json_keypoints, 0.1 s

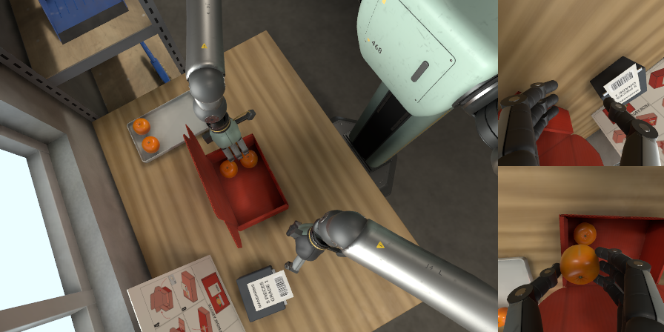R 527 -107 931, -3 7 -100, -4 100 7, 53, tips 0 -37 145, 23 30 147, 0 33 146, -23 24 146. L 520 245 893, 42 1 -91, 70 64 32, 70, tips 0 45 145, 23 -43 147, 0 -43 147, -23 -43 147. Base. Camera 547 215 1716, -4 -29 -96, -88 47 -11
{"right": {"points": [530.0, -115.2, 1050.2, 528.1, -143.0, 928.0, 525.2, -70.3, 933.2], "thumb": [0.0, -37.2, 144.7], "index": [23.0, 29.6, 146.7], "middle": [0.0, 33.5, 146.3], "ring": [-23.0, 24.0, 146.3]}, "left": {"points": [470.3, 244.0, 1002.1, 551.5, 273.7, 907.6, 488.8, 216.2, 878.4], "thumb": [0.0, 44.5, 145.2], "index": [23.0, -43.5, 146.7], "middle": [0.0, -43.2, 146.7], "ring": [-23.0, -43.2, 146.7]}, "base": [0.0, 0.0, 0.000]}

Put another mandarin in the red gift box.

{"right": {"points": [530.8, -51.9, 1038.7, 528.8, -78.2, 918.1, 530.2, -20.1, 919.4], "thumb": [0.0, -26.2, 142.9], "index": [23.0, 23.6, 145.8], "middle": [0.0, 28.8, 145.6], "ring": [-23.0, 18.7, 145.1]}, "left": {"points": [470.0, 244.8, 1002.0, 551.2, 274.4, 907.4, 488.6, 217.1, 878.3], "thumb": [0.0, 44.2, 145.0], "middle": [0.0, -42.8, 146.7], "ring": [-23.0, -42.8, 146.7]}, "base": [-0.2, -0.1, 0.000]}
